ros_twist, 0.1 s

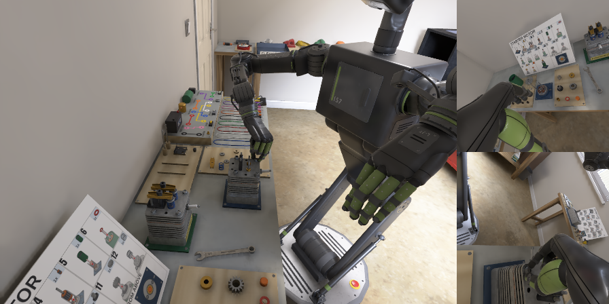R 366 -90 131, 24 9 -97, -35 94 0, 0, tips 13 36 124, 16 59 125, 6 44 71, -10 40 63, -21 39 57. L 404 344 339, 0 0 -100, -100 0 0, 96, tips 15 12 123, 21 -106 124, 4 -106 125, -13 -107 122, -28 -104 102. Base. Camera 780 530 652, -36 -74 -56, -90 43 2

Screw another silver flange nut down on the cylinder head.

right_twist: {linear: {x: -0.005, y: 0.005, z: -0.001}, angular: {x: 0.01, y: -0.02, z: -1.44}}
right_gripper: {position: 0.000}
right_thumb: {thumb_x: 0.010, thumb_y: 0.006, thumb_z: 0.001}
right_index: {index_x: 0.000, index_y: 0.000, index_z: 0.000}
right_middle: {middle_x: 0.000, middle_y: 0.001, middle_z: -0.014}
right_ring: {ring_x: 0.000, ring_y: 0.000, ring_z: 0.000}
right_little: {little_x: -0.005, little_y: -0.010, little_z: -0.007}
left_twist: {linear: {x: 0.004, y: 0.004, z: -0.003}, angular: {x: 0.00, y: 0.00, z: 0.00}}
left_gripper: {position: 0.096}
left_thumb: {thumb_x: 0.000, thumb_y: 0.000, thumb_z: 0.000}
left_index: {index_x: 0.000, index_y: 0.000, index_z: 0.000}
left_middle: {middle_x: 0.000, middle_y: 0.000, middle_z: 0.000}
left_ring: {ring_x: 0.000, ring_y: 0.000, ring_z: 0.000}
left_little: {little_x: 0.000, little_y: 0.000, little_z: 0.000}
cmd_vel: {linear: {x: 0.000, y: 0.000}, angular: {z: 0.00}}
